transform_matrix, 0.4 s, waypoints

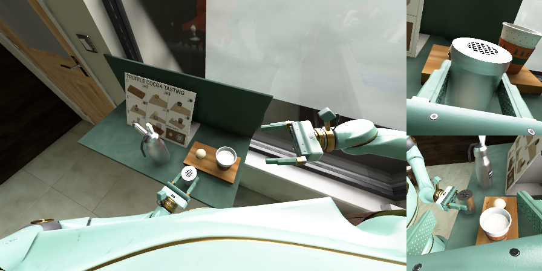R 297 -230 300, 22 91 -34, 97 -23 1, 110. L 298 30 70, 78 -63 -4, -63 -78 2, 59. Base. Head -6 55. Camera 97 -8 661, 57 -6 -82, -10 -99 0
right matrix: 0.071 0.974 0.216 0.297 0.333 -0.227 0.915 -0.230 0.940 0.007 -0.341 0.300; gripper: 0.110
left matrix: 0.040 -0.629 0.777 0.298 -0.012 -0.778 -0.629 0.030 0.999 0.016 -0.039 0.070; gripper: 0.059
base: 0.000 0.000 0.000
head: -0.105 0.961

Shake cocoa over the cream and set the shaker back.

right matrix: 0.071 0.974 0.216 0.297 0.334 -0.227 0.915 -0.230 0.940 0.007 -0.341 0.300
left matrix: 0.159 -0.621 0.767 0.312 0.141 -0.755 -0.640 -0.002 0.977 0.210 -0.032 0.138; gripper: 0.046
